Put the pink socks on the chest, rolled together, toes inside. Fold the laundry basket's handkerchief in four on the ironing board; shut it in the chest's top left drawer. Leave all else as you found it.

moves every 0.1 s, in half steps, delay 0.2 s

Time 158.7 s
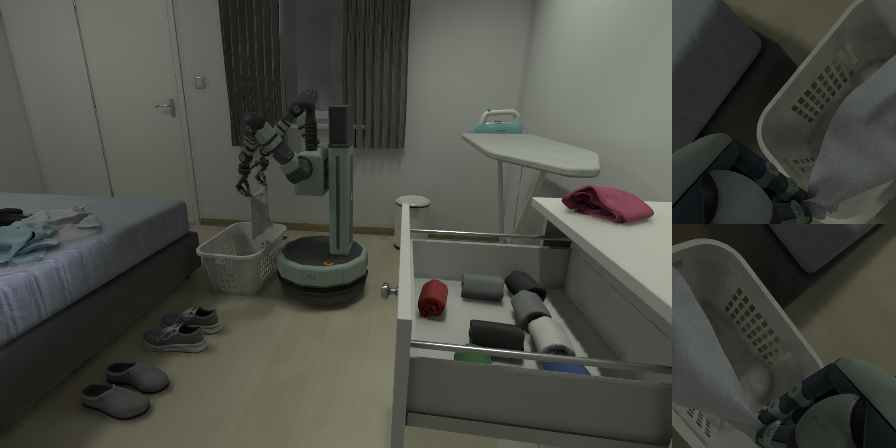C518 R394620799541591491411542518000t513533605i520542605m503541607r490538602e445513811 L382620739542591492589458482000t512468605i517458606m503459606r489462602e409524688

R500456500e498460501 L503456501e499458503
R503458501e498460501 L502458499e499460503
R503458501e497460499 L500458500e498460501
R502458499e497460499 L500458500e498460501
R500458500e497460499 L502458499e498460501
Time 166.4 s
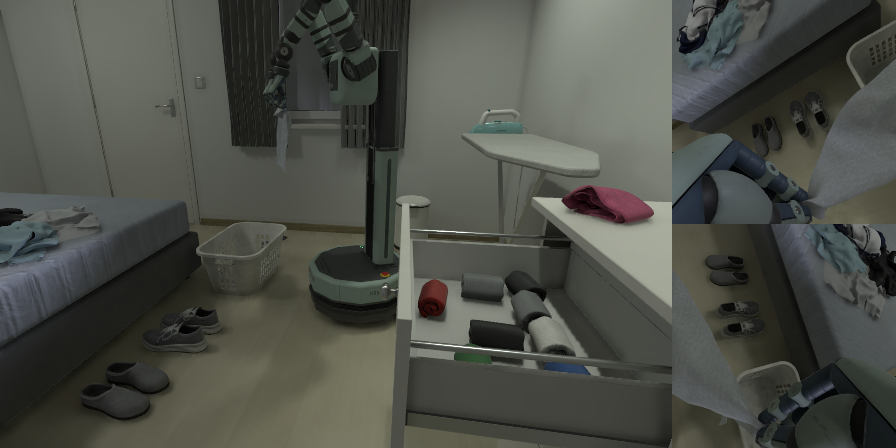C518 R437508705540591512413542474000t513533605i520542605m503541607r490538602e475401740 L454508646540591513587458525000t512468605i517458606m503459606r489462602e501411614

B469527540
B475522531
B483515522
B491508512
B497503505
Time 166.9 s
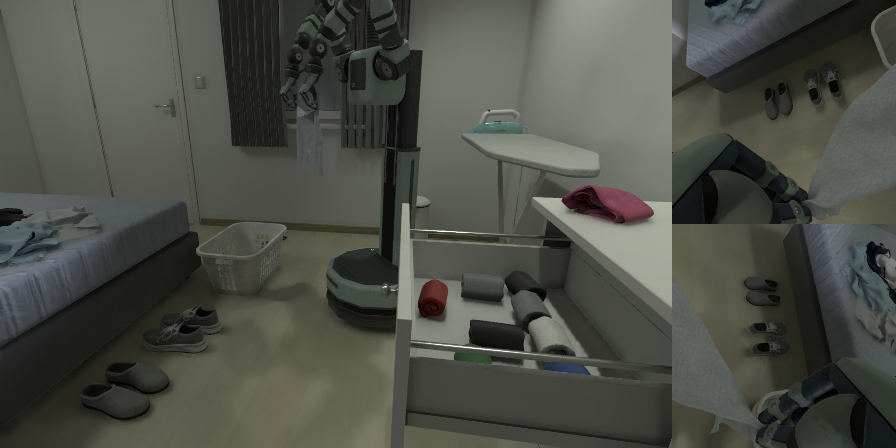C518 R457508684538591518418542462000t513533605i520542605m503541607r490538602e489401723 L482508628538591518583458537000t512468605i517458606m503459606r489462602e532411603

B500500504
B501500507
B500500513
B500500518
B500500522
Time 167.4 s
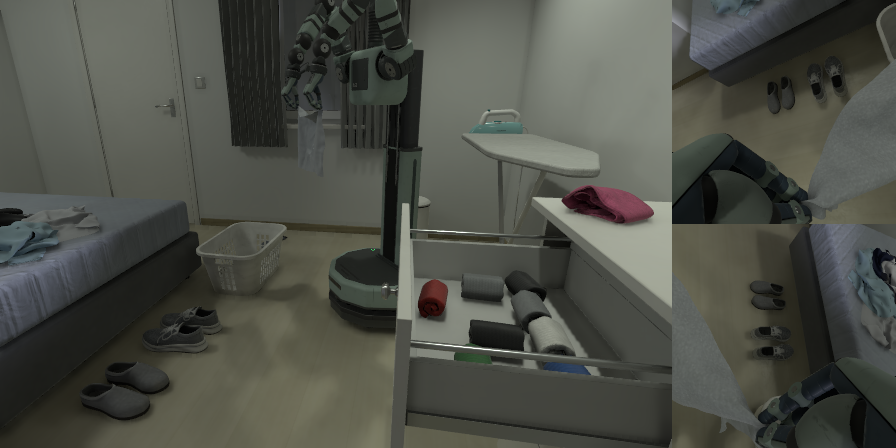C518 R457508681538591518419542460000t513533605i520542605m503541607r490538602e490401721 L484508626538591519581458540000t512468605i517458606m503459606r489462602e536411602

B500500526
B500500530
B500500535
B500500540
B500500544
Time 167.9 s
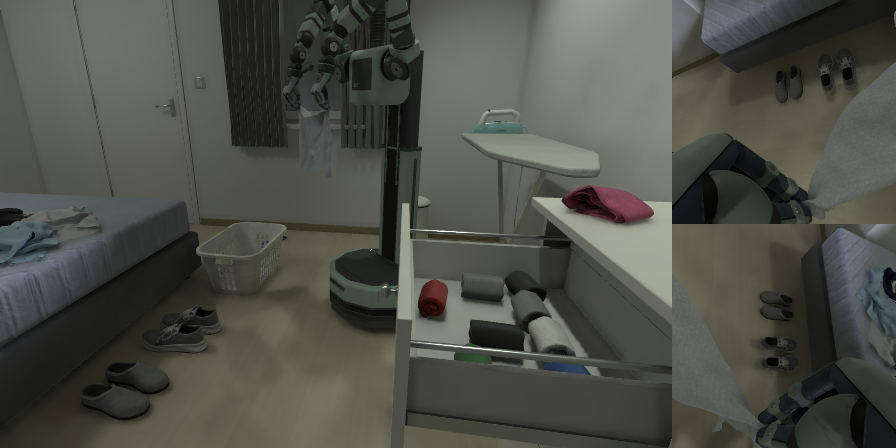C518 R459508672536591522423542453000t513533605i520542605m503541607r490538602e488401716 L491508620536591522578458547000t512468605i517458606m503459606r489462602e544411600

B500500547
B500500550
B500500554
B500500559
B500500562
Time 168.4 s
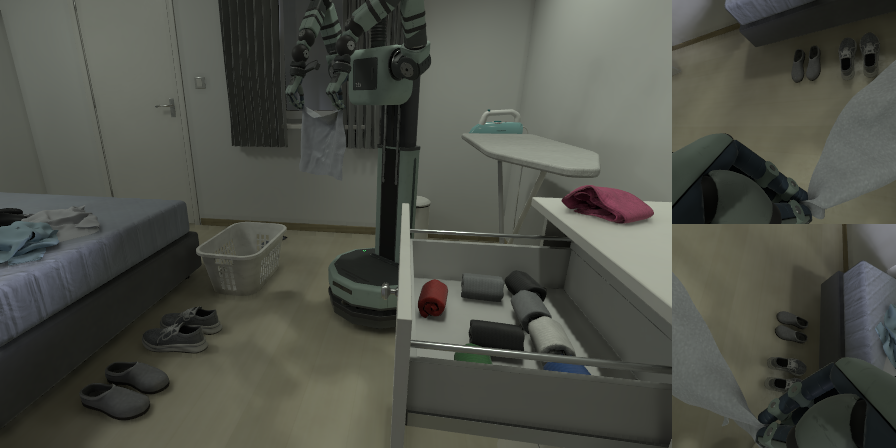C518 R466508654531591528434542438000t513533605i520542605m503541607r490538602e486401701 L507508609531591529567458561000t512468605i517458606m503459606r489462602e564411600

B500500565
B500500567
B500500571
B500500573
B500500575
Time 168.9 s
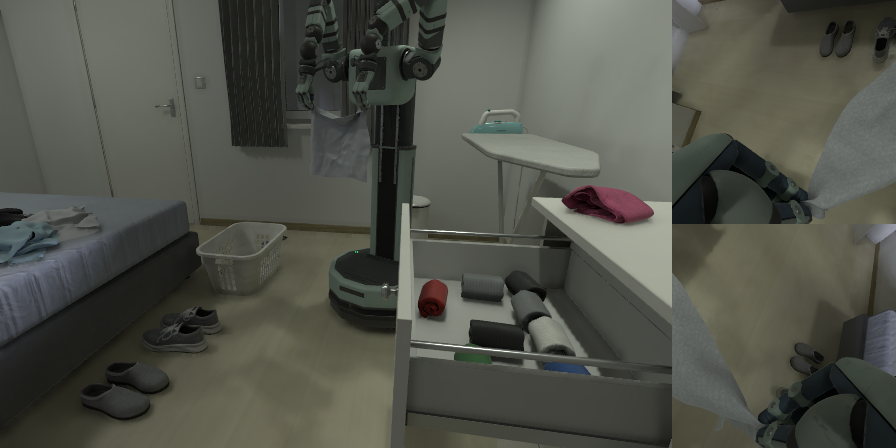C518 R479508633523591535451542424000t513533605i520542605m503541607r490538602e486401684 L530508599523591536550458576000t512468605i517458606m503459606r489462602e587411605

B500500578
B500500581
B500500581
B500500582
B500500584
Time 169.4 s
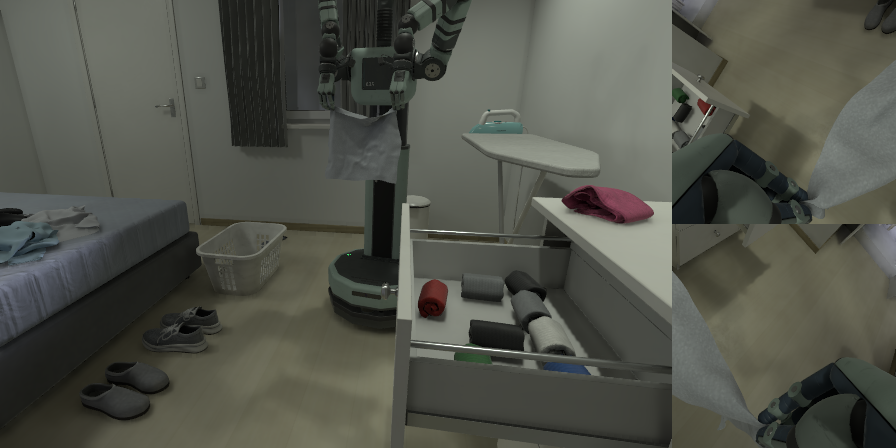C518 R501508613512591541475542413000t513533605i520542605m503541607r490538602e493401664 L560508596511591541525458587000t512468605i517458606m503459606r489462602e613411619

B500500585
B500500587
B500500587
B500500588
B500500587
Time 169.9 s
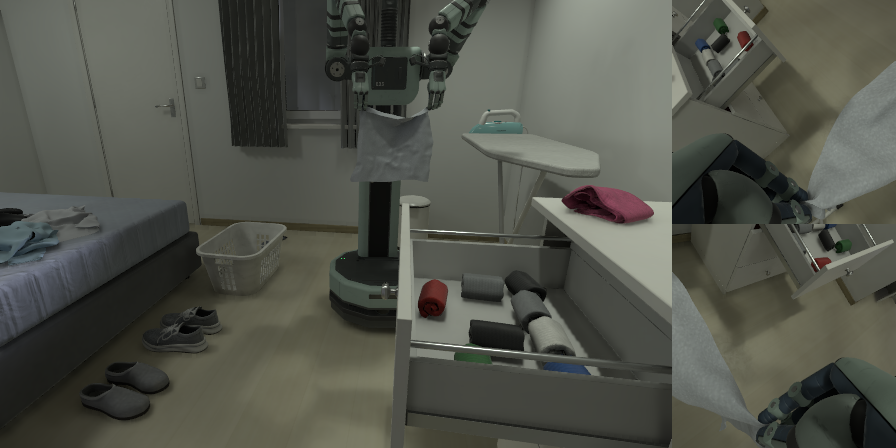C518 R527508601500591542502542409000t513533605i520542605m503541607r490538602e503401649 L588508602499591542499458591000t512468605i517458606m503459606r489462602e630411636

Rt502521491 B500500587
B500500587
B500500586
B500500585
B500500585
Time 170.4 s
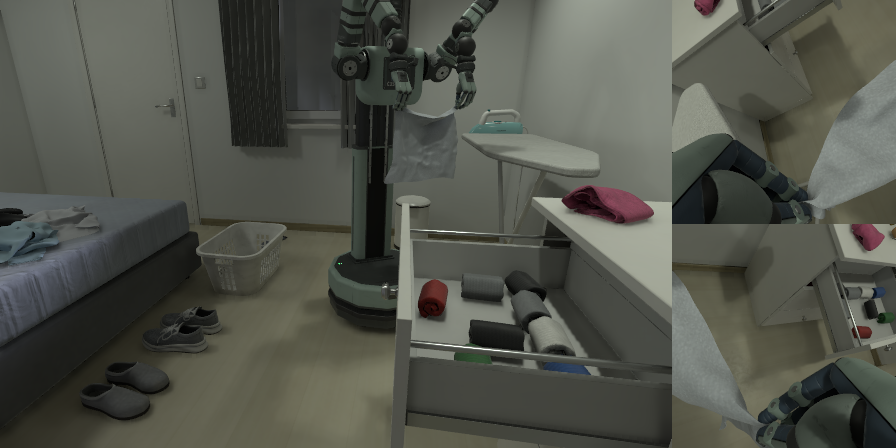C518 R562508597485591539534542416000t513534605i520542605m503541607r490538602e525401632 L619508619484591539467458584000t512468605i517458606m503459606r489462602e648411669

B500500583
B500500582
B500500580
B500500578
B500500575
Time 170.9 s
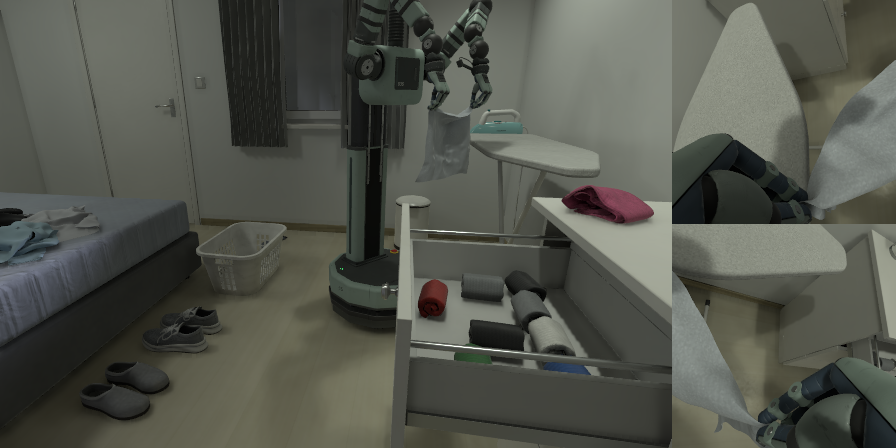C518 R592508604473591533558542430000t513534605i520542605m503541607r490538602e546401626 L640508643473591532442458570000t512468605i517458606m503459606r489462602e651411699

B500500573
B500500571
B500500568
B500500565
B500500562
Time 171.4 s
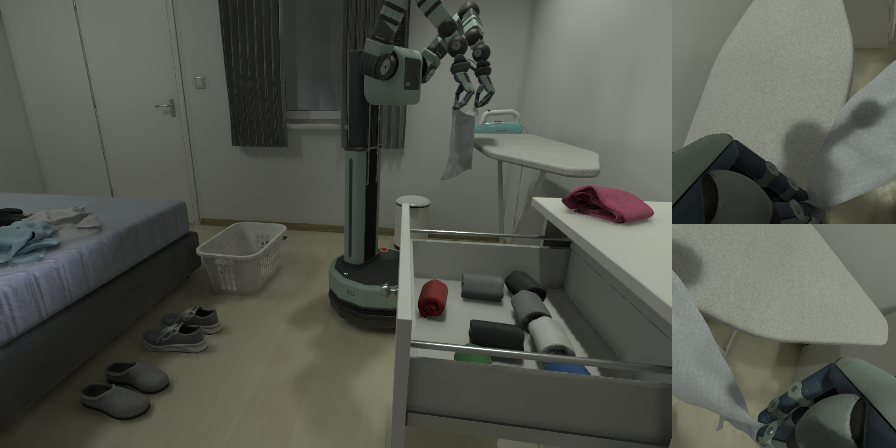C518 R616508617465591524575542449000t513534605i520542605m503541607r490538602e565401626 L651508668465591524426458552000t512468605i517458606m503459606r489462602e647411725

B500500558
B500500555
B500500552
B500500548
B500500543
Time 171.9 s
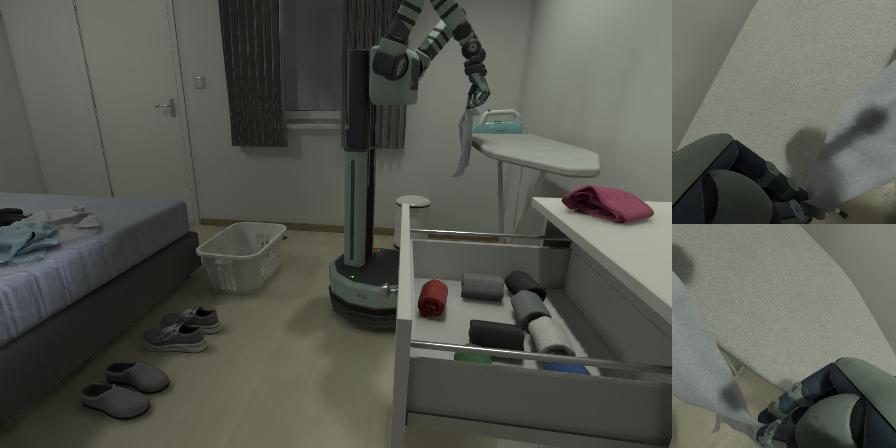C518 R631508632461591516584542466000t513534605i520542605m503541607r490538602e580401630 L655508689461591515416458534000t512468605i517458606m503459606r489462602e638411744

B500500539
B500500535
B500500531
B500500527
B500500523
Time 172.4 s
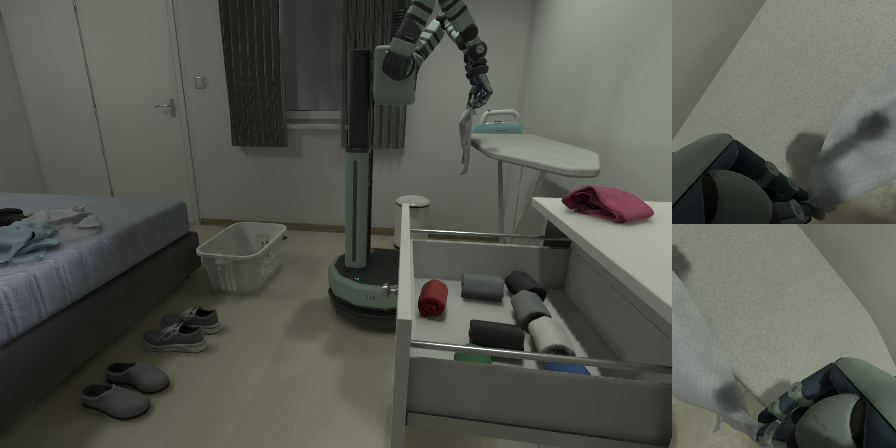C518 R640508644459591510588542479000t513534605i520542605m503541607r490538602e589401634 L655508704459591510412458522000t512468605i517457606m503459606r489462602e630411756

B500500518
B500500513
B500500509
hold
hold
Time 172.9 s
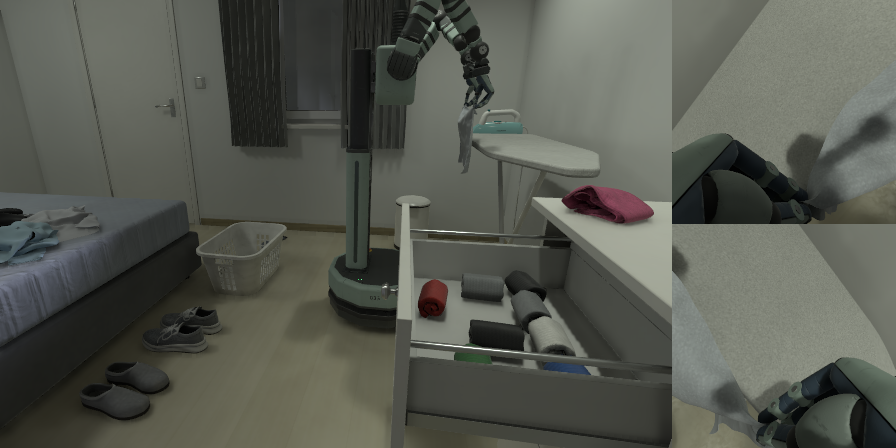C518 R643508649459591508589542484000t513534605i520542605m503541607r490538602e593401636 L654508710458591507411458517000t512468605i517457606m503459606r489462602e627411760

hold
hold
hold
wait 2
R506518494499500498500 L508518498499500498500
R517540489500502496500 L520540496500500496500
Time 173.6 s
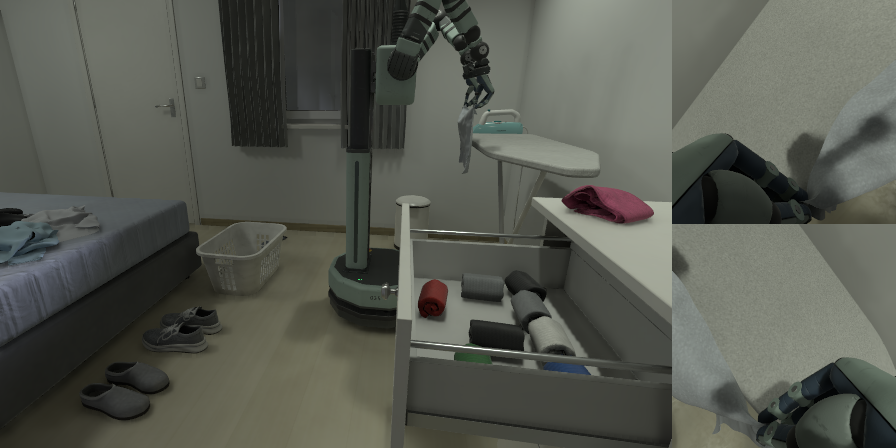C518 R643508649459591508589542484000t513534605i520542605m503541607r490538602e593401637 L654508710458591507411458516000t512468605i517457606m503459606r489462602e626411760

R532562483498502492500 L536560492500502491500
R543570479496502488500 L551568489498502488500
R554568478496502484500 L559566487496502484500
R562558481496502480500 L566558488496500480500
R568548484497500477500 L570548487497500477500
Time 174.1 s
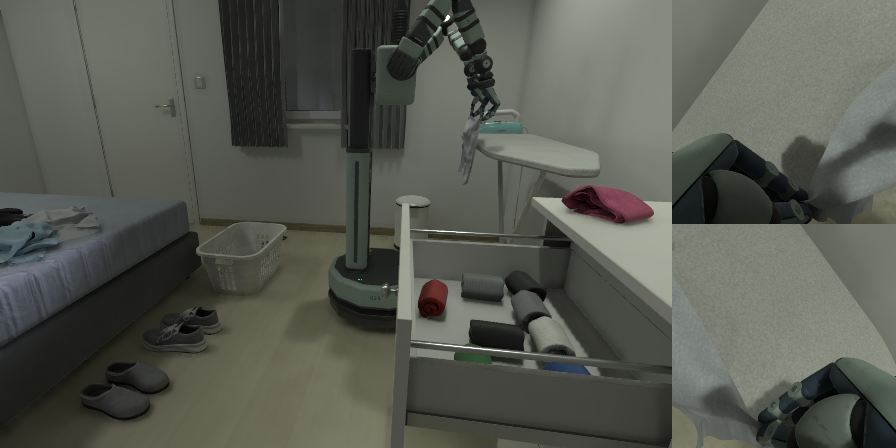C518 R651522646465593506592536482000t513534605i520542605m503541607r490538602e605407637 L664522708465593507408464518000t512468605i517458606m503459606r489462602e635417755

R573540484496500475500 L573540484496500475500
R577532484496500475500 L579532483496498475500
R582526484496500475500 L584526483494498476500
R585520482494500476500 L586518483494500476500
R585514482494500476500 L585512484494500476500
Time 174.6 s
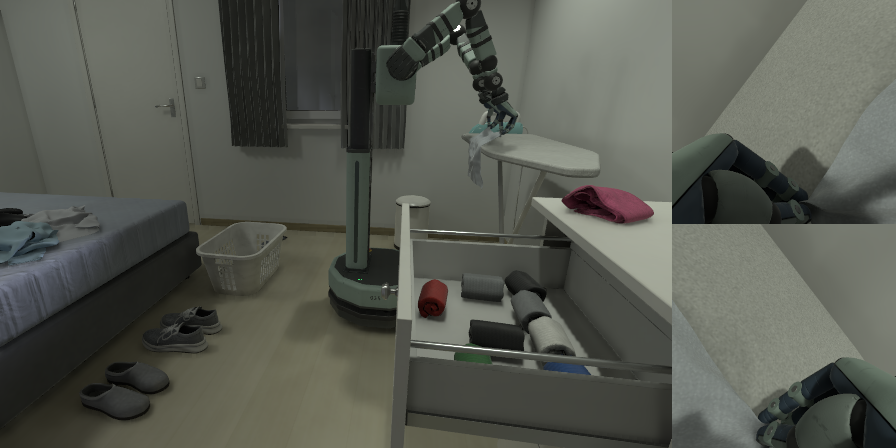C518 R675534641487599503597513481000t513534605i520542605m503541607r490538602e621423637 L687534703487599503403487519000t512468605i517458606m503459606r489462602e646431747

R586510483497500477500 L585510484496500475500e523546483
R584510483497500477500 L585512484497500477500
R583512481495500478500 L584512483495500478500
R579512483496500480500 L582512484496500480500
R574512486498500483500 L576510485497500481500
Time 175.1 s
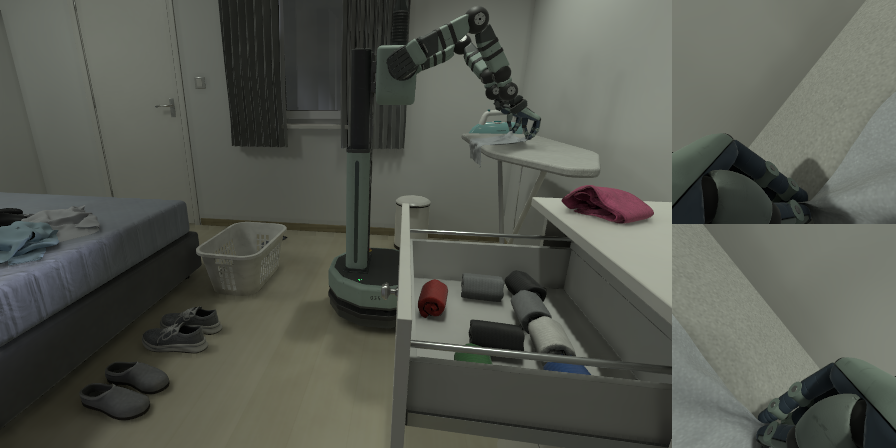C518 R699538636508600499598492481000t513534605i520542605m503541607r490538602e629436637 L712538699508600498402508519000t511468605i517458606m503459606r489462602e651442742

R568512487497500486500 L568510487497500486500
R563512487497500486500 L561512488496500488500
R557510488498500488500 L557512488496500488500
R546508489498500492500 L547508491497498490500
R533506494499500494500 L533504494499500494500
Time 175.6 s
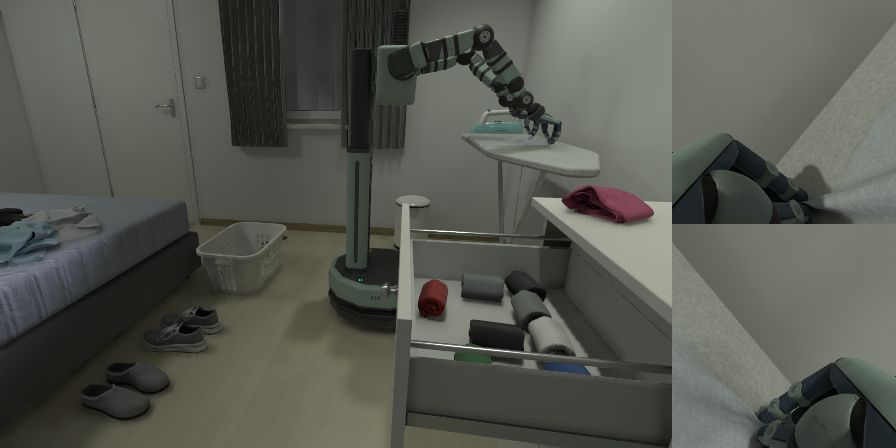C518 R719542632521598496596479481000t513534605i520542605m503541607r490538602e635450636 L731542695521598495404521519000t511468605i517458606m503459606r489462602e654455736

R516502496 L517502498500500496500
hold
R497496499499500498500
hold
hold
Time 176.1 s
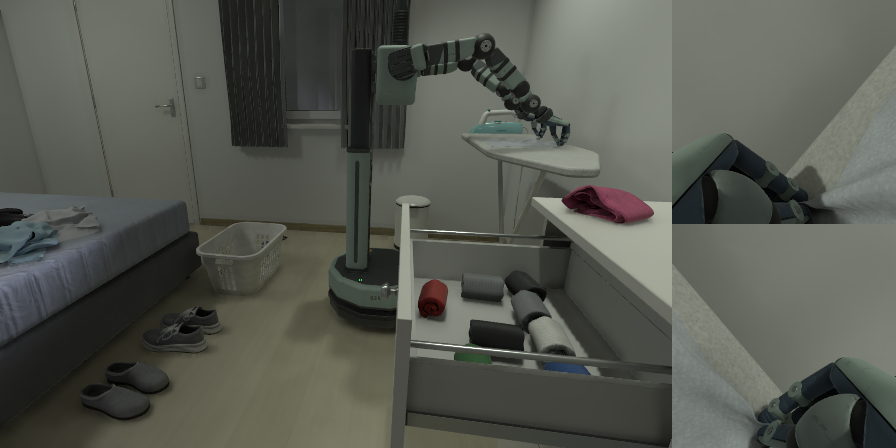C518 R724543631523597496595476481000t513534605i520542605m503541607r490538602e636455636 L736543694524597495405524519000t511468605i517458606m503459606r489462602e655459733

hold
L496498500
hold
L496496502
hold
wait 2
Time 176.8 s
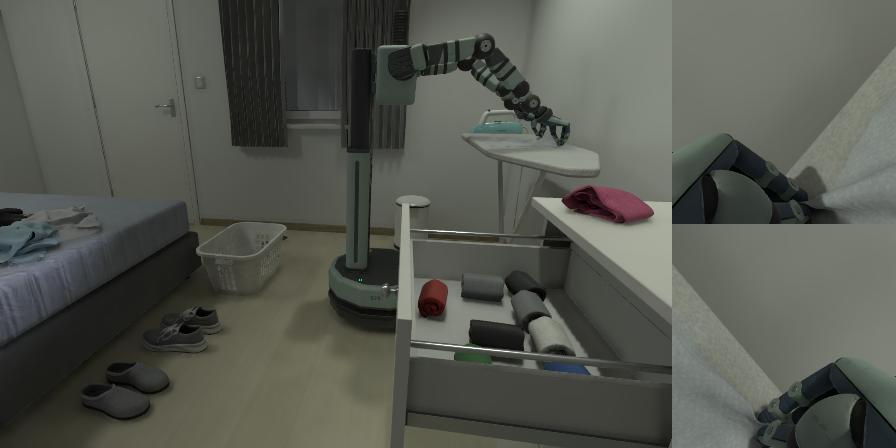C518 R724543631524597495595476482000t513534605i520542605m503541607r490538602e636455636 L736543694524597495405524519000t511468605i517458606m503459606r489462602e655459734

Rt501517492i497492496m501495496r499502501 Lt503480492i499512495m500504497r500498500
Rt500504497i498502499m501506498r499508501 Lt502494497i500499499m500494499r500493500
Rt500488499i500514500m500517499r498521501 Lt501510499i500485501m500486500r498480501
Rt500481500i499518500m500519499r499521501 Lt501517500i499481500m501483500r499479500
Rt500479501i499518500m501517500r501514499 Lt501520500i499480499m501485499r500484500
Rt499489501i499510500m501509500r502509499 Lt500511500i500490499m500489499r501491499
Ri499503500
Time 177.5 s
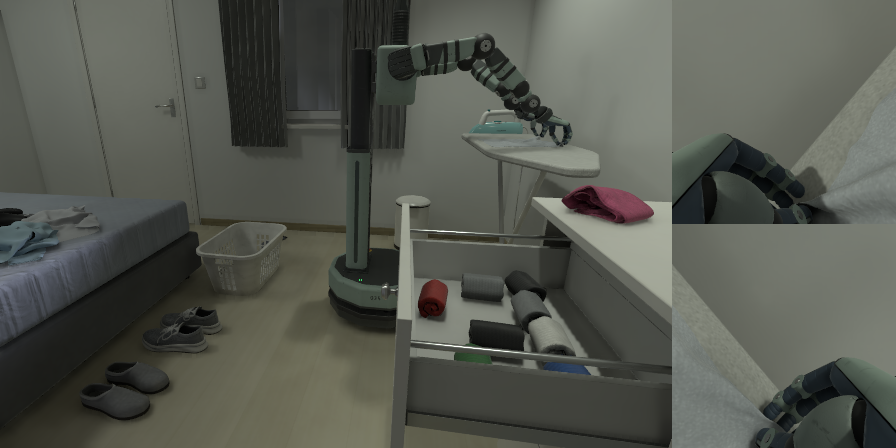C518 R724543631524597495595476482014t513527604i519553605m503554605r488554603e636455636 L736543694524597495405524519014t512473604i518447606m503448606r488446603e655459734

Lm500498500
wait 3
Rt500501499
hold
hold
R496496502 L496494500
R496490502 L496490500
R498478501t500499501 L498478501
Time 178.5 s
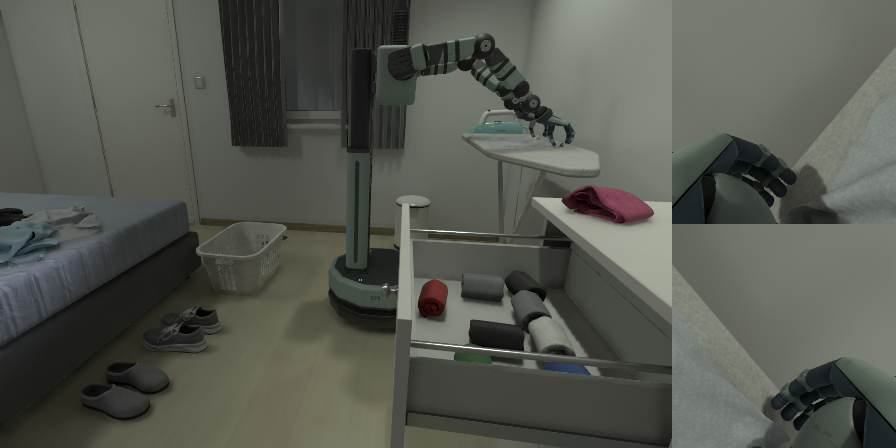C518 R724543631524597495595476482033t512517604i517563606m504563605r490563602e636455636 L736543694524597495405524519035t512484604i518437605m504438605r489437602e655459734

R497464499 L498464501
R497456499 L498454501
R496456500 L496456500
R496468500 L496468502
R497484499
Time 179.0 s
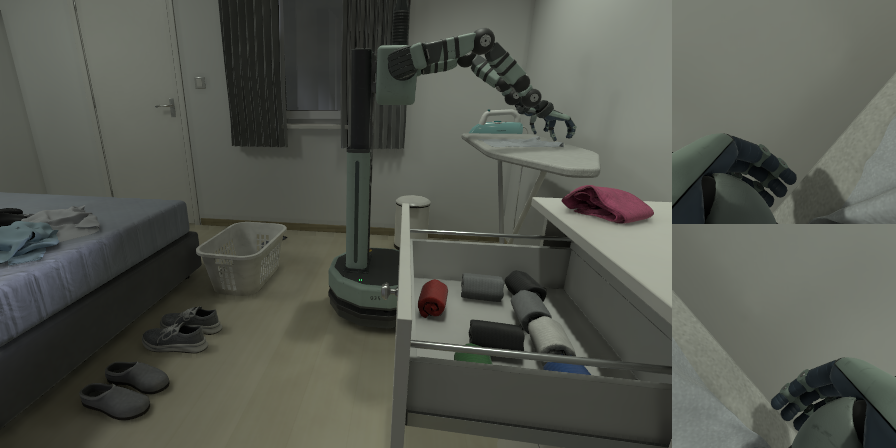C518 R724535631524597495595476482034t512516605i517563606m504563605r490563602e634448636 L736535694524597495405525519035t512484604i518437605m504438605r489437602e654452735

hold
hold
L497498499
R488494502502500504500 L487492500502500504500
R473486505503500510500 L471486504503500510500
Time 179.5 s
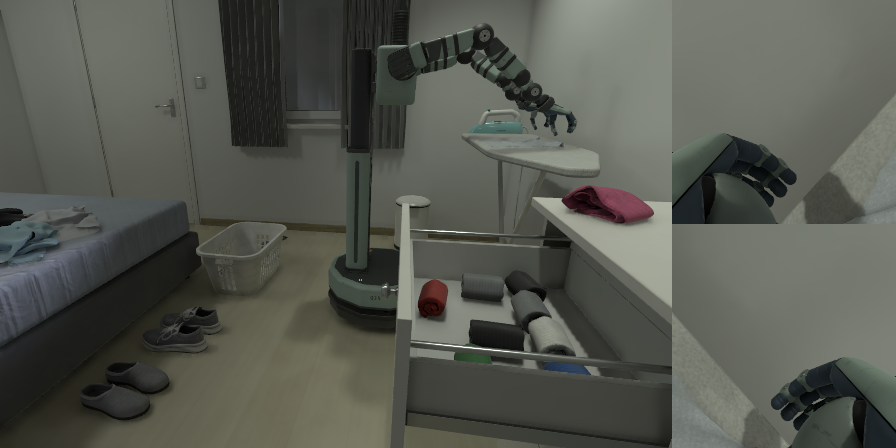C518 R724532631524597495595476482034t512516605i517563606m504563605r490563602e634447636 L736532694524597495405524519035t512484604i518437605m504438605r489437602e653451735

R455478508503500519500 L456478510503500519500
R439472512505500527500 L437472513506500528500
R429468515506500533500 L427468516506500533500
R424466515507500535500 L424466515507502535500
R423466514507500535500 L424468515507502535500e484464517
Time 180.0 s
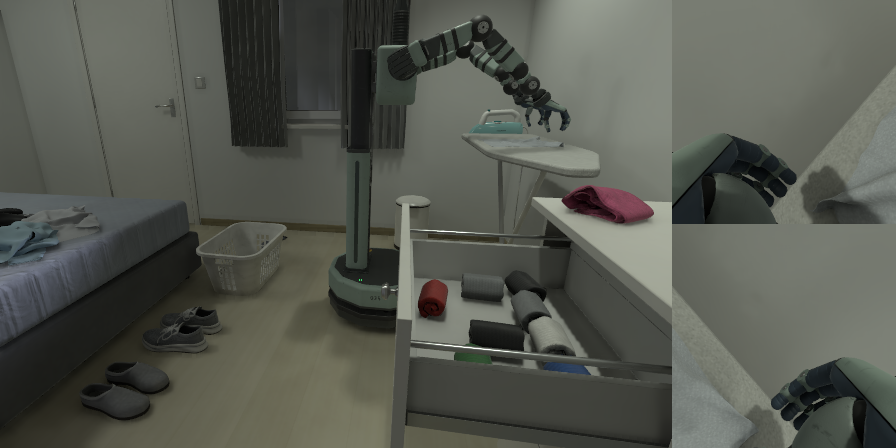C518 R715529632511599498598489481034t512516605i517563606m504563605r490563602e631438636 L727529696511599498402511519035t512484604i518437605m504438605r489437602e651443737

R428468513507500535500 L426470514507500535500
R436472511505500531500 L435474514507500530500
R448478509504500525500 L449478511506500524500
R465486507504500516500 L467486506504500516500
L486492503
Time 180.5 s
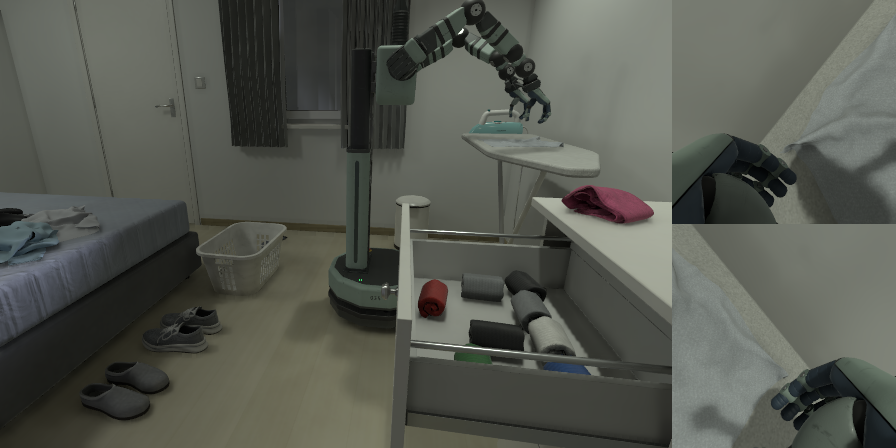C518 R694520637478597504596523481034t512516605i517562606m504563605r490563602e622424635 L706520700478597505404478519035t512484604i518437605m504438605r489437602e645430742

hold
hold
hold
R503518501498500492500 L503520496498500492500
R510542502496500484500 L510544493496500484500
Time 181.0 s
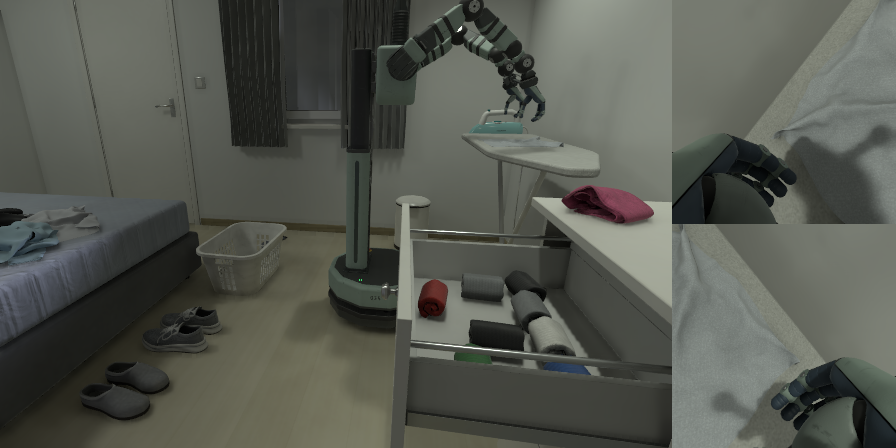C518 R691519637473596506594528482034t512516605i517562606m504563605r490563602e621423635 L703519701473596506406473519035t512484604i518437605m504438605r489437602e645429742

R520568503494500476500 L519570492494500476500
R526582502493500470500 L525584491493498470500
R522582504494500472500 L520584491495498473500
R515570503495500478500 L514570492495500478500
R507548501498500488500 L506550494
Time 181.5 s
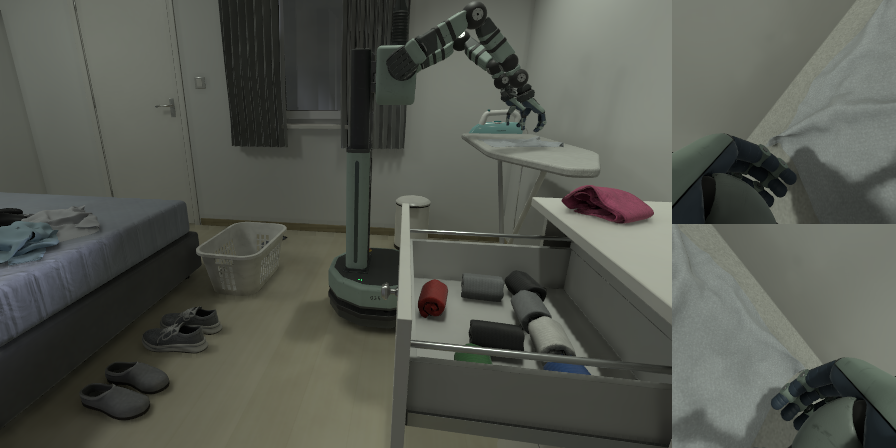C518 R695532638489599502598511481034t512516605i517562606m504563605r490563602e627431637 L708533699489599502402489519035t512484604i518437605m504438605r489437602e649437742

R500528500499500494500 L499530498497500495500
R497512499 L497512499
hold
hold
R498500501
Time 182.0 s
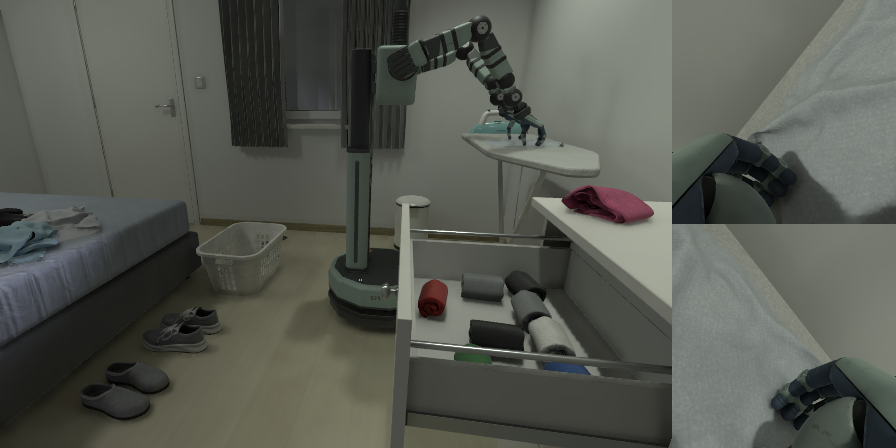C518 R699544638500600500598500481034t512516605i517562606m504563605r490563602e631440638 L710545698500600499402500519035t512484604i518437605m504438605r489437602e652446740

hold
R497502499 L498502501
R497504499t500501499 L498504501
L498504501
L498506501t500499500m500499501
hold
